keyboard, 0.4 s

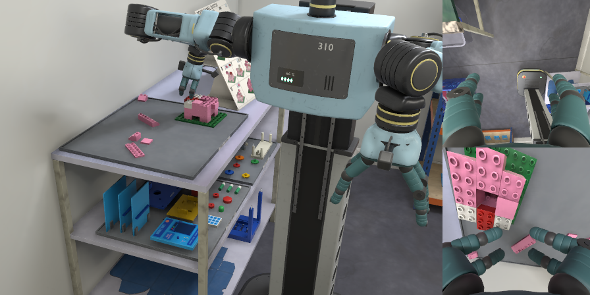R -112 617 1618, -23 97 4, -10 2 -99, 35, tips 19 -26 110, 19 25 110, -19 25 110, -19 -25 110. L 262 416 640, 0 100 0, -90 0 43, 112, tips 19 66 131, 19 -66 131, -19 -66 131, -19 66 131. Base. Camera 728, 1 45 89, 100 -2 0

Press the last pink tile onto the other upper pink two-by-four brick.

R> a29 s54 q40 x1
